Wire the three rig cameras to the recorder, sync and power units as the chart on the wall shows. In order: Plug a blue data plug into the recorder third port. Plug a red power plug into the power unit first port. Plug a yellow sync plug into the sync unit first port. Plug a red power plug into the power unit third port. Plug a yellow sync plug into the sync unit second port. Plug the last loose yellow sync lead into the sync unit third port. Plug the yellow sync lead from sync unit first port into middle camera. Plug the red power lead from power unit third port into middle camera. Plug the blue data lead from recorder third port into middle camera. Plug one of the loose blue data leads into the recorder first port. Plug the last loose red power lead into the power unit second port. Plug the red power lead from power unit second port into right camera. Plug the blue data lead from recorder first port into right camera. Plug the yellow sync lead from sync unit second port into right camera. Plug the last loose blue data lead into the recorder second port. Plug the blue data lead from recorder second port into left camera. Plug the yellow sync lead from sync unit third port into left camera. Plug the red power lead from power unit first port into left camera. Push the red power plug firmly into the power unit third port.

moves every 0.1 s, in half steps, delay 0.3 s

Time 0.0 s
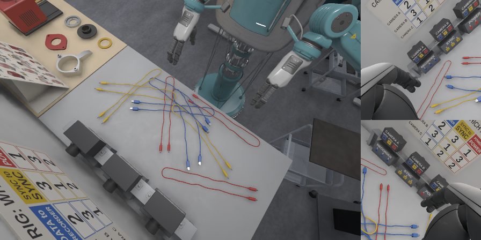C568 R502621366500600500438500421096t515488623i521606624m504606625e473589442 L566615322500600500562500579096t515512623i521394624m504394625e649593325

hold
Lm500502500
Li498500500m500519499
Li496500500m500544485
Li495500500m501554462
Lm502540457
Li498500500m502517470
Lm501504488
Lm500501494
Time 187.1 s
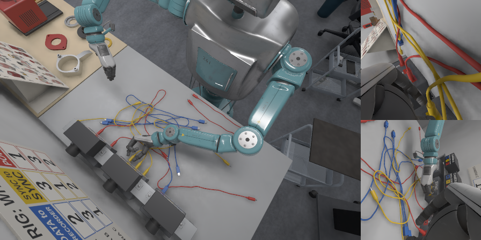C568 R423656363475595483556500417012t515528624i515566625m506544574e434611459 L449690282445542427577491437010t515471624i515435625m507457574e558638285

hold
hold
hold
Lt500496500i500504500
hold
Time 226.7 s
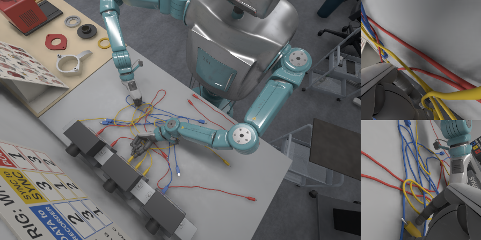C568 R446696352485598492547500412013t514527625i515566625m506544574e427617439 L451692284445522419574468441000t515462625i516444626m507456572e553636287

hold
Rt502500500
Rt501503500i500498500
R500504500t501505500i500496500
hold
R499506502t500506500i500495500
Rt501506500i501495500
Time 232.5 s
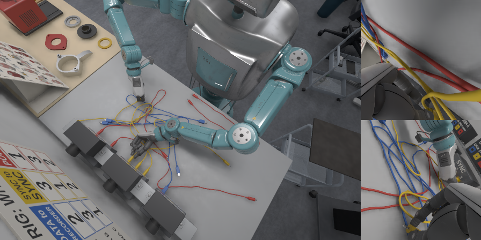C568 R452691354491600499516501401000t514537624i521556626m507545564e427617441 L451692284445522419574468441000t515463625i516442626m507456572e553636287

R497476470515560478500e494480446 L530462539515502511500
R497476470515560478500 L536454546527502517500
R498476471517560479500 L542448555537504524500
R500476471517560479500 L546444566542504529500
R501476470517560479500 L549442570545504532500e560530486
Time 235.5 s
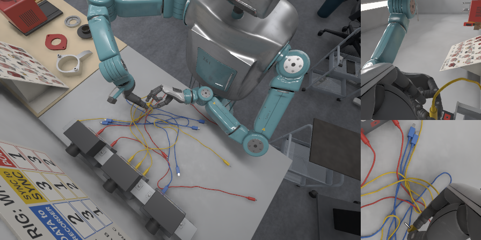C568 R463663330565570471445571544000t515536624i516557625m507545563e428605403 L471662333420543459558571460015t515474625i515432626m507456574e576662291

hold
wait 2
Lt501493500i501507500
hold
Lt500494500i500508500
Lt500494500i501507500
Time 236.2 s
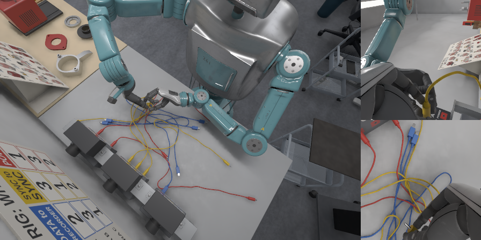C568 R463663330566570471445571544000t515536625i516557625m507545563e428605403 L467664331420544460558571460015t515474625i515432626m507456574e575663292

Lt500495500i501507500
Li500503499
Lt501491497i502511496m500500499
Lt502482493i504520492m500500497
Lt503475489i505526488
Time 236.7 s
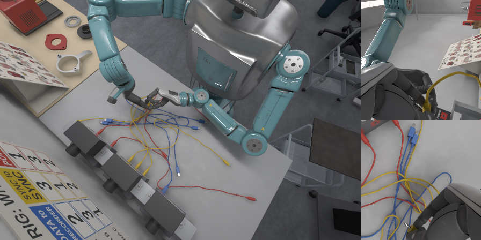C568 R463663330565570471445571544000t515536624i516557625m507545563e428605403 L467664331420544460558571460002t515466625i516441627m507456574e575663292

Li503526488m500500497
R500500500 Lt503475490i502526488m500500497
Lm500500497
Lm500500497
hold
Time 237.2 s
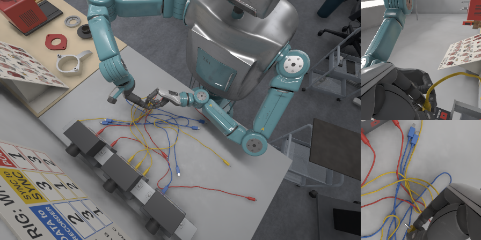C568 R463663330566570471445571544000t514536624i516557625m507545563e428605403 L467664331420544460559571460000t515464624i517443626m507456571e575663292

Lm500500497
hold
Lt505475489m500500497
hold
hold
hold
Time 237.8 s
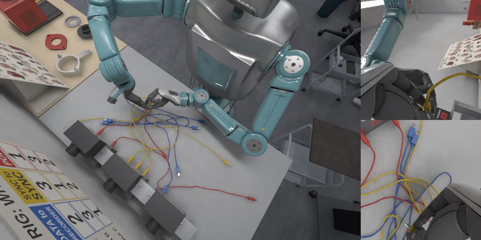C568 R463663330566570471445571544000t514536624i516557625m507545563e428605403 L467664331420544460559571460000t514464624i517443626m507456565e575663292

Rt501506498i501495498
Rt500501500i500499500
Rt500499500i500501500
Rt500499500i500502500
Rt501498500i500502500
Rt500498500i499503500
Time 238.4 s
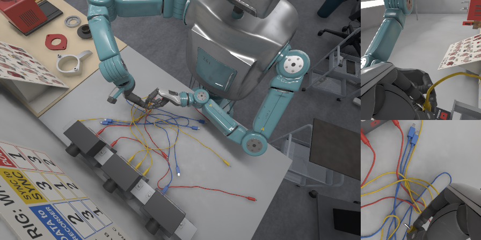C568 R463663330566570471445571544001t514536625i516557625m507545563e428605403 L467664331420544460559571460000t515464624i517443626m507456564e575663292

Rt501491499i499508500m500500502
Rm500499506
Rt501495500m500499504
Rm500499506
R497498501m499501504
R493494501m499501504 Lt506475490m500499499
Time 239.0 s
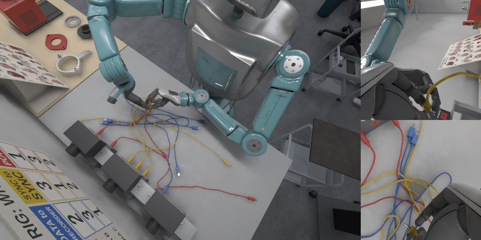C568 R463663330566570471445571544012t515528624i515565625m507545565e428605403 L467664331420544460559571460000t515464624i517443626m507456564e575663292

R485486504m500500502
R477478507m500500502
R472474507496496500500
R476478504492482498500m500500502
R481486502486468498500 L495500491498500499500e495486491
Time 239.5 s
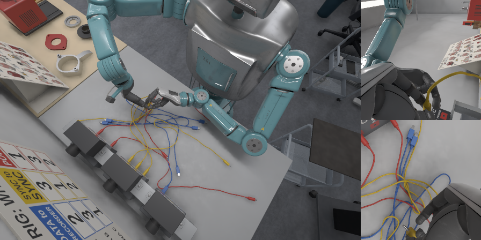C568 R462662330566570471445571544015t515526625i515567625m506545571e428605404 L467664331420544460559571460000t516464624i517443626m507455563e575663292

R487492500480456495500 L488496470495500496500e494470480
R489494499475448497500 L481492442489500486500
R491494500474444499500 L480492420480502473500
R489492499471442500500e496510518 L483490406472504465500
R489492499471440502500e497508516 L487490396470504461500
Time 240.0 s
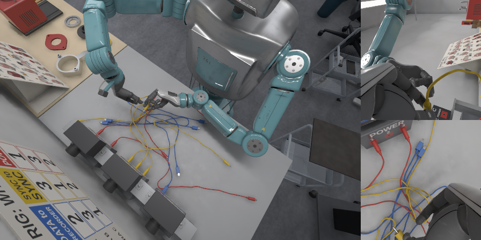C568 R456656332572566479439575525014t515526625i515567625m506544574e427605408 L466664329420544459559569459000t517464624i517443626m507455563e574660290

R491492500470440503500e498508510 L490492391468504460500
R491492500470442503500 L491496387467504458500
R493492501469442505500 L493500393469504459500
R493492501468442507500 L493504404471504462500t502475490i504526488e475376506
R492490503467444509500 L492510419478502472500
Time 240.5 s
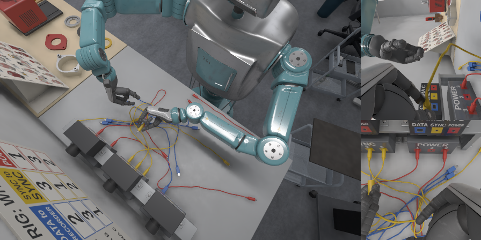C568 R453654332577564503439574471014t515526625i515567625m506544574e426608412 L462662303434555449574537444000t518464624i517443626m507455563e573631277

R494492504468444511500 L493512441488500483500
R494492504467444513500 L494514466
R494492504466444515500 L498508486499500497500
R494492508465446517500
R496494509465446517500e498504523
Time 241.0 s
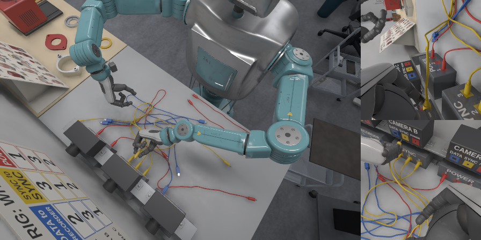C568 R451652334565573521463555425014t515526625i515567625m506544574e425612415 L461664279448558437578501437000t518464624i516443626m507455563e568606277

R496494509465446519500
R496494509464448520500
R497496512463450522500
R496498514464450525500 Lt501475489
R498502514464452525500
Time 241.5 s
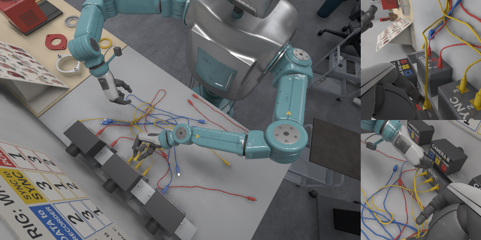C568 R448651336541589522501524403014t515526625i515567625m506544574e425614420 L460665278449559437578500437000t518464625i516443626m507455563e567606277

R498504514463452527500
R499504517464454529500
R499506517464454529500
R501508516463456531500
R501510516462456533500e508504544
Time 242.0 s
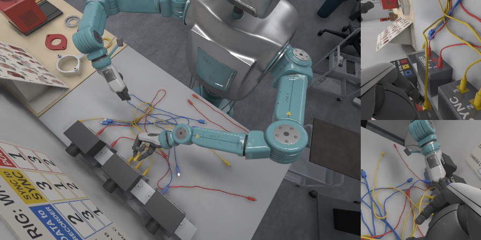C568 R447651338515599505539498408014t515526625i515567625m506544574e425617428 L460665278449559437578500437000t517464624i516443626m507455563e567606277

R503512517462458533500 Lt501476490
R504512515461460535500
R502514514461462535500
R500512513464464534500
R503512512470470530500
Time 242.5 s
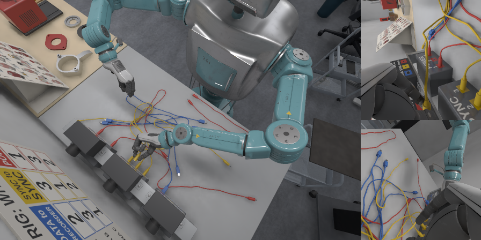C568 R446653341489594468577488438014t515526625i515567625m506544574e427620440 L460665278449559437578500437000t517464624i516443626m507455563e567606277

R503516512477478525500
R502516510483486516500
R502508505
R501502503499498502500
hold
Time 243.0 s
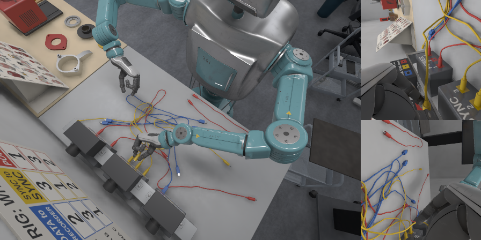C568 R446656344478575437594498465014t515526625i515567625m506544574e430621450 L460665278449559437578500437000t517464624i516443626m507455563e567606277

hold
L498502495504510497500t500476490
L496502489508518493500
L495500487507514494500
L494498490503506499500
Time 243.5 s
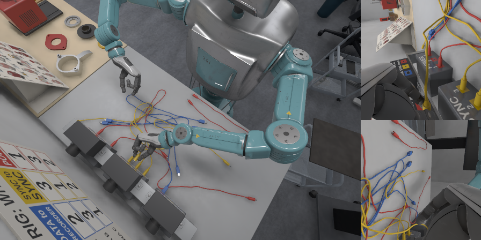C568 R446657344478572434595500468014t515526625i515567625m506544574e431621452 L460665278449559438577500436000t517464624i516443626m507455563e567606277

L494500490498502499500
L493500492497504496500
hold
L497498496
hold
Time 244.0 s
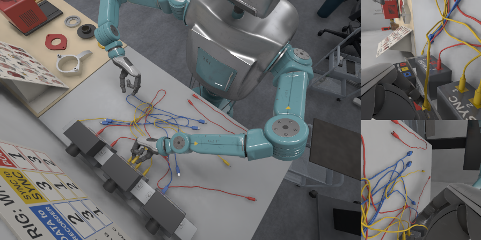C568 R446657344478572434595500468014t515526625i515567625m506544574e431621452 L459665275445562444571499430000t515464624i516443626m507455563e565601279

hold
L494502493495504496500
L493502488492506494500
L494498490
L496498494498502499500
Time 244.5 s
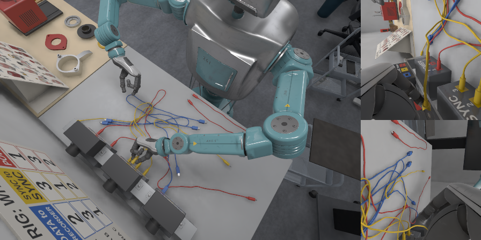C568 R446657344478572434595500468014t515526625i515567625m506544574e431621452 L459665275446563444570498429000t516464624i516443626m507455563e564599280

hold
hold
L494500490495500496500t500474489i506529486
L491500487492502494500t500472488i506531485
Li506531484
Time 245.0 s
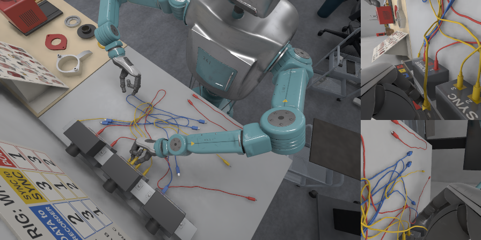C568 R446657344478572434595500468014t515526625i515567625m506544574e431621452 L458665274445563444568494427000t516464624i516443626m507455563e561596282

Lt500472487
L494500488
L494500488498500499500
hold
hold
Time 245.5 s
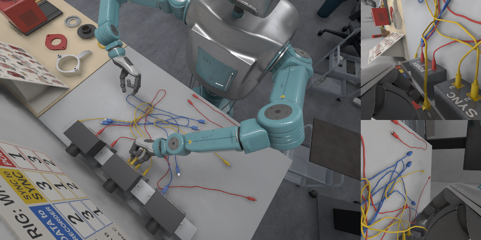C568 R446657344478572434595500468014t515526625i515567625m506544574e431621452 L458665273446563443567490426000t517463624i516443626m507455563e559593284

L497502496506492507500t499476490i505528487
L501502503510486511500t499490497i501512496
L503502504506490510500t501500500i500499500
L503500504500496504500t501501500
L504502506486498502500t501501500i500499500
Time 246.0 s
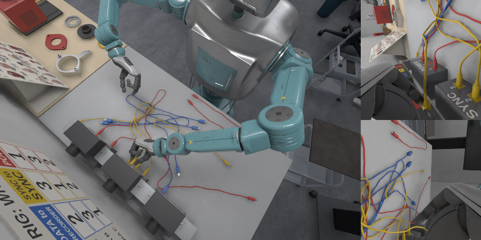C568 R446657344478572434595500468014t515526625i515567625m506544574e431621452 L458665274447563443569494428000t516464624i516442626m507455563e560594283

L506506512472500502500t500502499i500499499
L506506512465500503500t500504499i500496499m500500501
L506504512465498503500t500506500i500494499m500500502
L506504512465498503500t499504501i499496500m500501507
L506506512465498503500t499501501i499499500m500501504
